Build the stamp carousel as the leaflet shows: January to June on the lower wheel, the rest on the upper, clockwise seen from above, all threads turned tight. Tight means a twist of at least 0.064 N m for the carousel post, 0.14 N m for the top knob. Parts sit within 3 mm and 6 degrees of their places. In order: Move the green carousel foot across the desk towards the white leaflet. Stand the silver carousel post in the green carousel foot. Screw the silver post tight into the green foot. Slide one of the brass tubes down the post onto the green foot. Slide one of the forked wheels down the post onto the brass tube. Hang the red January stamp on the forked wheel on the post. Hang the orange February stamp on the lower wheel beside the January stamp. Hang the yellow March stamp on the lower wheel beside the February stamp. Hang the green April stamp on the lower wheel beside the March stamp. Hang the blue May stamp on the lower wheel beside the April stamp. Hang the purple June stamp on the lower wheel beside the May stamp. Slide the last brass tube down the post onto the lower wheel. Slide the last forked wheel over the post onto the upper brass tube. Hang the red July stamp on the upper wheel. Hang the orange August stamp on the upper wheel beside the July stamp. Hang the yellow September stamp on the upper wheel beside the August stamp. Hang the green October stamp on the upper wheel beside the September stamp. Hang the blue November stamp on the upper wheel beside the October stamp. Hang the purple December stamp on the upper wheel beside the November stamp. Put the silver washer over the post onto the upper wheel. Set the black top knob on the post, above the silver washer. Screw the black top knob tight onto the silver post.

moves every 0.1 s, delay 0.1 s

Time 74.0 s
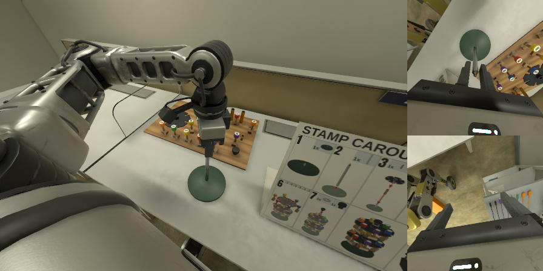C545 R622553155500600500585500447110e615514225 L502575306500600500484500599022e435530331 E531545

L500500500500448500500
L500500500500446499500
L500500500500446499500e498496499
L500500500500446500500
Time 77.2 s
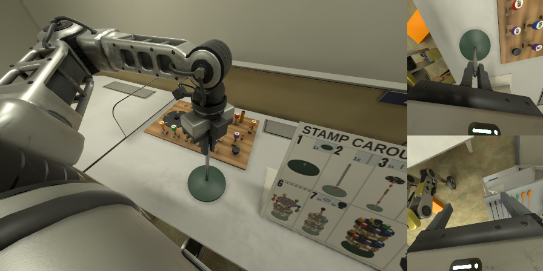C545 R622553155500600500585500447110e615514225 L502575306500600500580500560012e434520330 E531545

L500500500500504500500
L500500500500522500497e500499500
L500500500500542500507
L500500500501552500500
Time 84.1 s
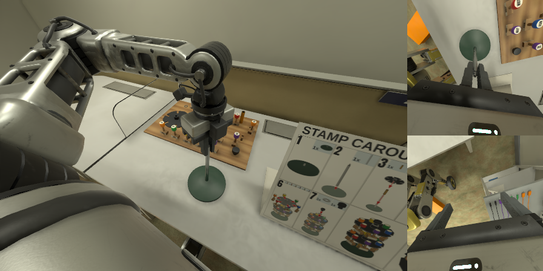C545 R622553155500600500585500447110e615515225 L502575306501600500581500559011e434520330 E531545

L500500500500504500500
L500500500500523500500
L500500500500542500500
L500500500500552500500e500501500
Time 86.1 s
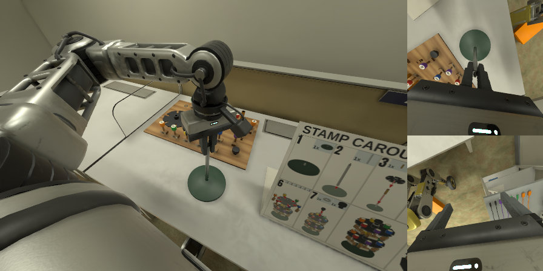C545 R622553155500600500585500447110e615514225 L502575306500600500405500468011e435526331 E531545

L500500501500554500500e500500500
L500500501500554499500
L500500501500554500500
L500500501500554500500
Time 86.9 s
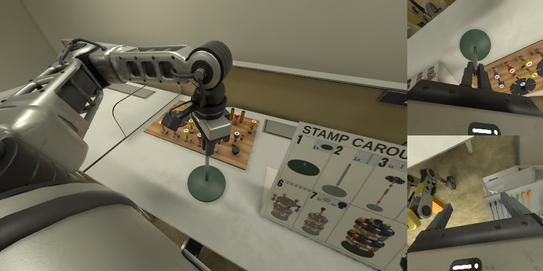C544 R622553155500600500585500447110e615514225 L502575306500600500471500596012e435529331 E531545

L500500500500512500500
hold
L500500500500501500527
hold
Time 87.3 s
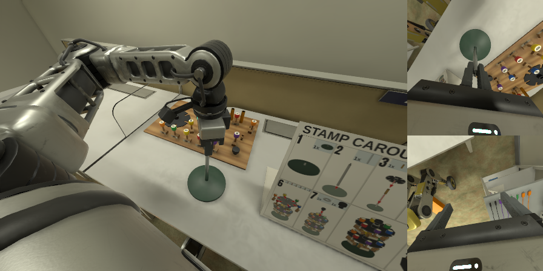C544 R622553155500600500585500447110e615514225 L502575306501600500489500599014e435529331 E531545

hold
hold
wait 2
L500489500
L500478501500499500500
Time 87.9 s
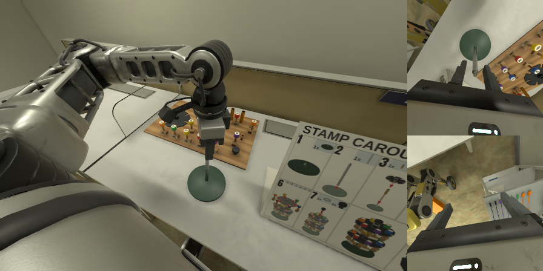C545 R622553155500600500585500447110e615514225 L502575306500600500489500599038e435529331 E531545

L502473507500496501500
L505475515500493502500
L509483527499488504500
L512492537499484504500e512494502
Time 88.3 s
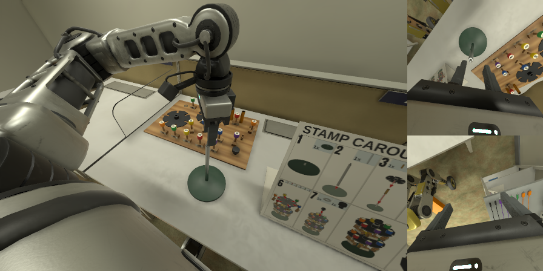C544 R622553155500600500585500447110e615514225 L504564311499600500482500598038e437525331 E531545

L512499537499482505500e513494502
L510502532499482505500
L508504524499482504500e511494501
L506506518498481504500e508492500
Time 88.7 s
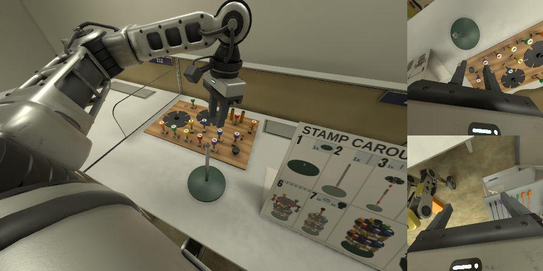C545 R622553155500600500585500447110e615515225 L509564327491600495453500588038e443523332 E531545

L505507515498481504500e507495500
L505507515498481503500
L505506515497481503500
L505507515497481503500
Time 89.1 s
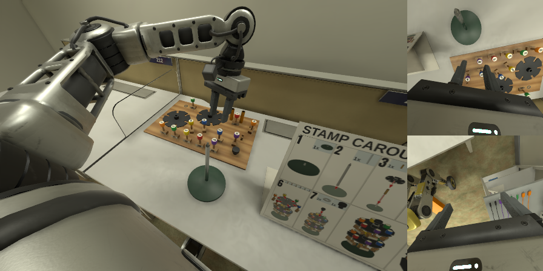C545 R622553155500600500585500447110e615514225 L511566332488599489432500574038e446521332 E531545

L505507515497482503500
L505507514496482503500
L505507514496481503500
L506507514496481502500
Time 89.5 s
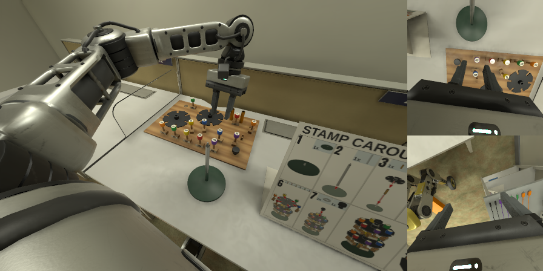C544 R622553155500600500585500447110e615514225 L513569339488597480415500552038e450523333 E531545

L506506515496482501500
L505507515496482501500
L505507514496481501500
L505507515496481501500
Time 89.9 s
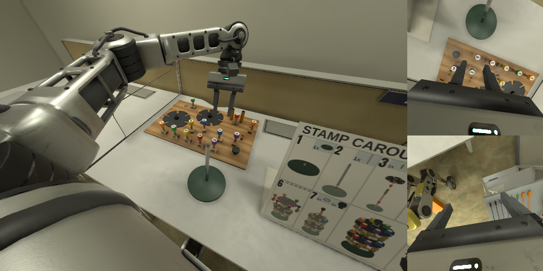C545 R622553155500600500585500447110e615514225 L516572345492595471404500526038e454525333 E531545

L506506515495481501500
L506506515495482500500
L506506515496482500500
L506507515496481499500
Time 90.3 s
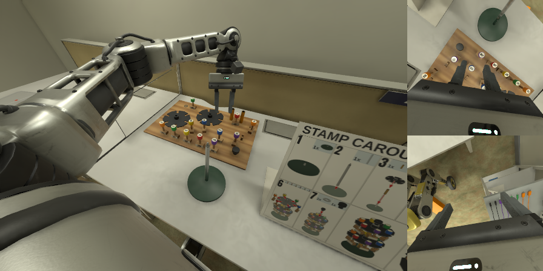C545 R622553155500600500585500447110e615514225 L518575352501593463400500498038e457528333 E531545

L506507514495481499500
L505507515496481499500
L506507515496481498500
L506506515496482498500
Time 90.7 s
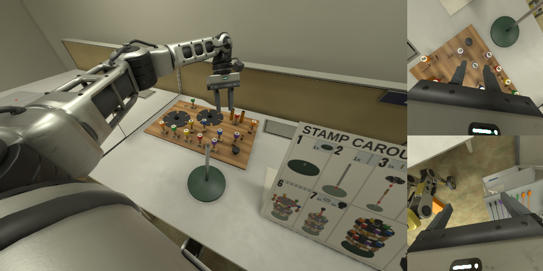C545 R622553155500600500585500447110e615514225 L521578358513590459405500470038e459530333 E531545

L507506515496482498500
L507507515496481498500
L506507516496481497500
L505506516496481497500
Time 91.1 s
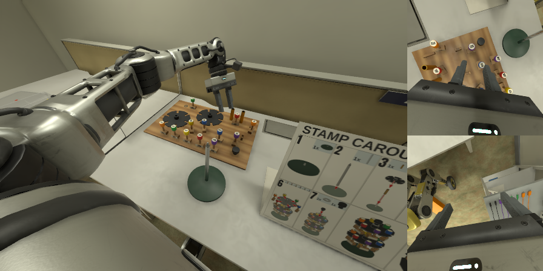C545 R622553155500600500585500447110e615514225 L524581365530586459419500442038e461534333 E531545

L506506515497481497500
L506507516497481496500
L506507516497481496500
L506507516497481496500
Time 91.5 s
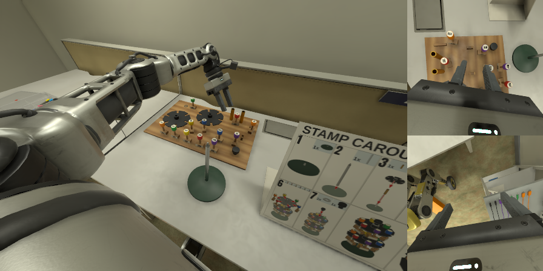C544 R622553155500600500585500447110e615514225 L526583371543583464436500423038e460536333 E531545

L506506516498482496500
L506506516498482496500
L506506516498481495500
L506507516499481495500
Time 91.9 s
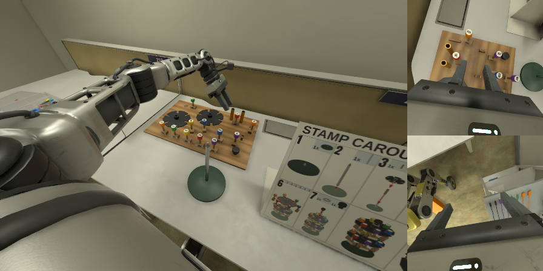C545 R622553155500600500585500447110e615514225 L529586378557578475459500409038e458539333 E531545

L505507516499481495500
L505506516499481495500
L505506516500481495500
L506506517500481495500
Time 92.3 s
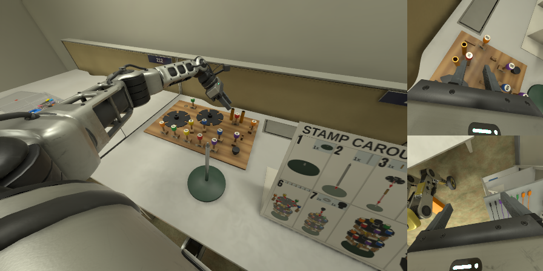C545 R622553155500600500585500447110e615514225 L531589385567574491487500401038e452543332 E531545

L506507517500481495500
L506507516500482495500
L504507514501482495500
L503508512501482496500
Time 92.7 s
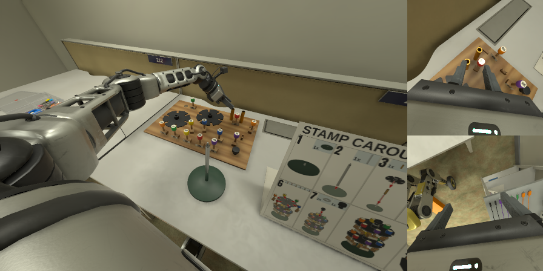C545 R622553155500600500585500447110e615514225 L534592392572568511515500401038e448545332 E531545

L502513508501485496500
L501518504501489497500
L500517501501494499500
L500511500501497500500
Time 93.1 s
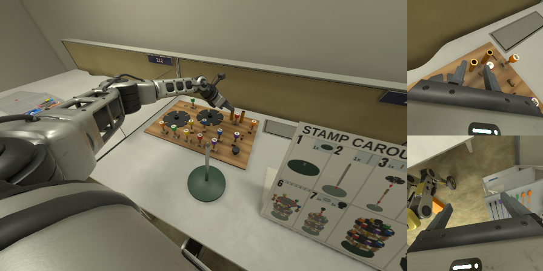C545 R622553155500600500585500447110e615514225 L535598395572565526534500406038e445547331 E531545

L500506500
hold
hold
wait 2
L503503502
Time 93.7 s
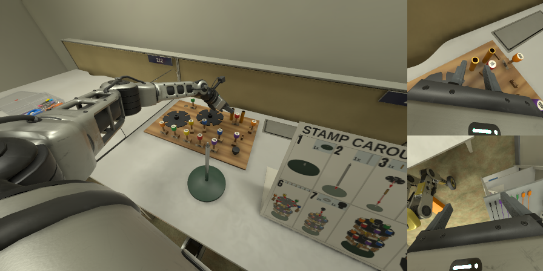C545 R622553155500600500585500447110e615514225 L535600395571565528536501407038e445548331 E531545

L507506503
L511510505
L513512506500500499500
L510510505
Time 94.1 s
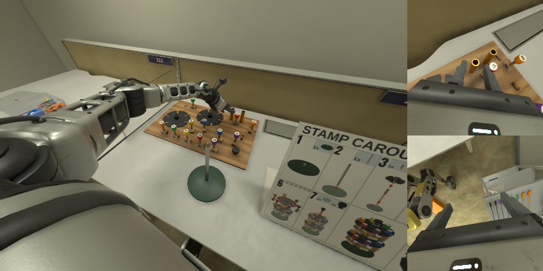C545 R622553155500600500585500447110e615514225 L537603396571565528536501407038e449550331 E531545

L506506503
L503502502500500500500
L501501500499500500462
L500500500
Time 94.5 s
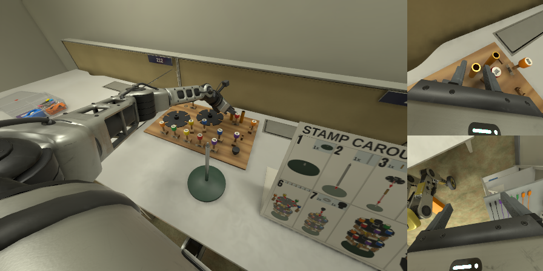C544 R622553155500600500585500447110e615514225 L541606398572564527536500407038e455553330 E531545

L500500500500500500500
hold
hold
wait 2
L500490500
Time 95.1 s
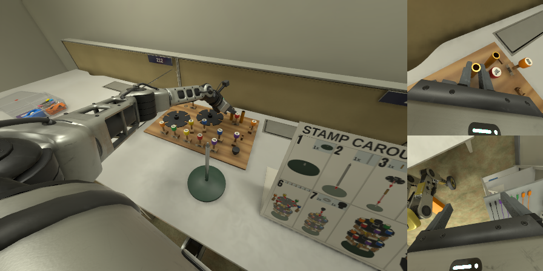C545 R622553155500600500585500447110e615514225 L541606398572564527536500407017e455553330 E531545

L499481499500501500500
L497473496500503500500
L495472489500505500500
L492474478500508500500e473483501
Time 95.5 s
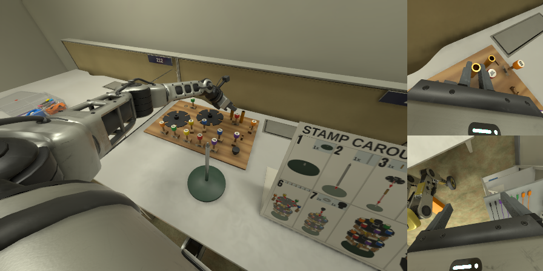C545 R622553155500600500585500447110e615514225 L540599397572564526534500406017e452549331 E531545

L488479467500511500500e467486499
L485479461500513499500e464489496
L483478457500514499500
L483477455499514500500
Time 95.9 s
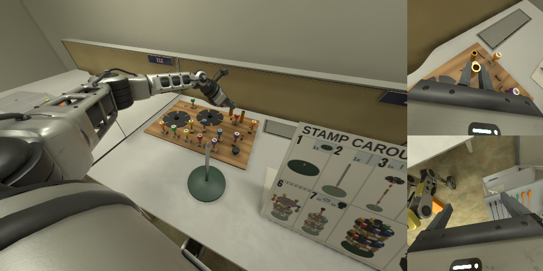C545 R622553155500600500585500447110e615515225 L535589384575564515520500402017e439543331 E531545

L483477455499514500500
L483477455500514500500
L483477455500514500500
L483477455500514500500
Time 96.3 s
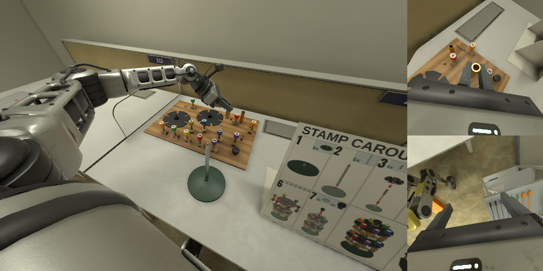C545 R622554155500600500585500447110e615515225 L527580365577564500500500400017e424540327 E531545

L483476455500514500500
L483476455499514500500
L483477455499515499500
L483477455500515499500
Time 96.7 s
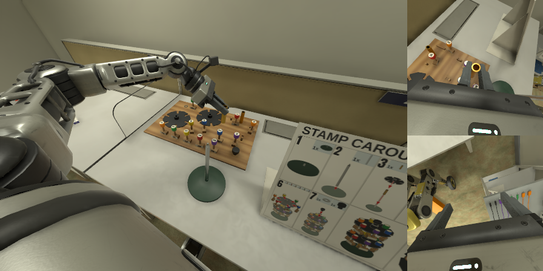C545 R622554155500600500585500447110e615515225 L520570346575564485480500402017e414537322 E531545

L482477455500514500500
L482477455500514500500
L483477455499514500500
L483476456499514500500
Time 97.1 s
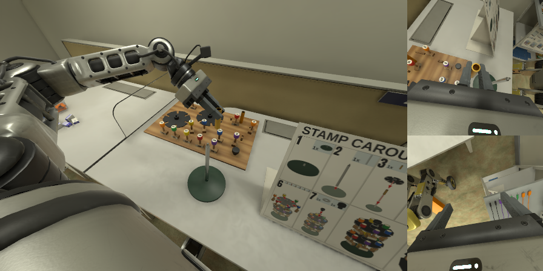C544 R622554155500600500585500447110e615515225 L512560327571564470461501408017e407534317 E531545

L484478458500514500500
L486483465500513500500
Re500500499 L490489474499512500500e497495497
L494499486499508499500
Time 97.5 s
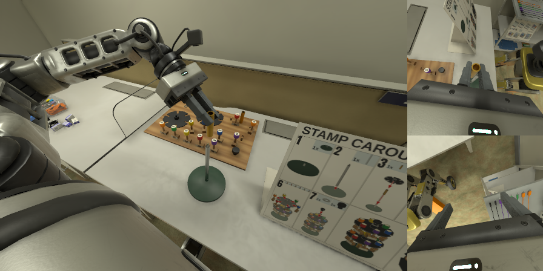C544 R622554155500600500585500447110e615515225 L505551309563565457444500417017e403532314 E531545

L498506494500505499500
L500507498
hold
L500501500
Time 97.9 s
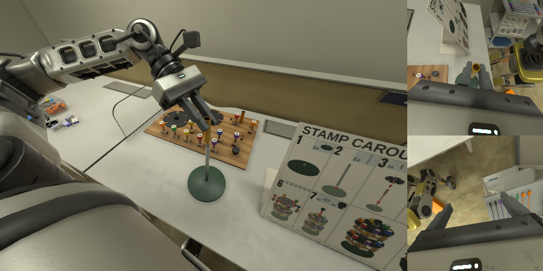C545 R622553155500600500585500447110e615514225 L503552305560564451437501423017e402532313 E531545

hold
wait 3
L500501500
L501502500
L501503500
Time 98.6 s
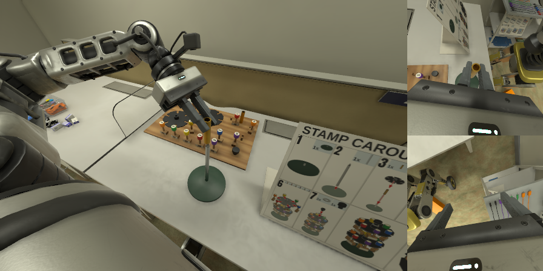C545 R622553155500600500585500447110e615514225 L504553305560564452437501423017e402532313 E531545

L501504500
L501505499
L500506499500500501500
L500506500
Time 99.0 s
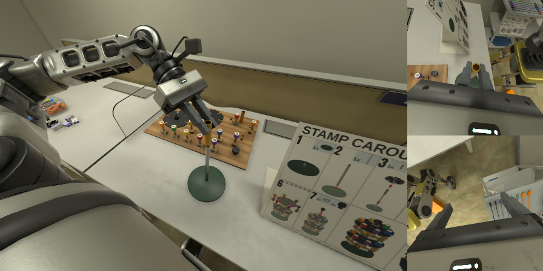C545 R622553155500600500585500447110e615514225 L504555305560564451437500423017e402532313 E531545

L500505501
L500505500
L500505500
L500500500
